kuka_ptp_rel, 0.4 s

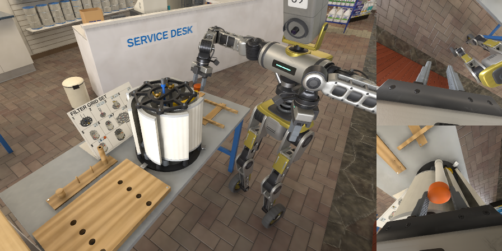R joints 74 88 -67 135 -93 86 40, 333 -321 312, 21 3 -98, -11 99 0, 50. L joints 114 64 -93 124 -71 99 11, 337 242 392, 0 0 -100, -77 -64 0, 39. Torso joints 483. Base. Camera 945 510 887, -42 -65 -63, -83 55 0

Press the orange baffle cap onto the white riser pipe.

R: PTP_REL {A1 -0.33, A2 -1.79, A3 -0.14, A4 -1.22, A5 -0.88, A6 0.17, A7 0.41}
R: GRIP(39.7)
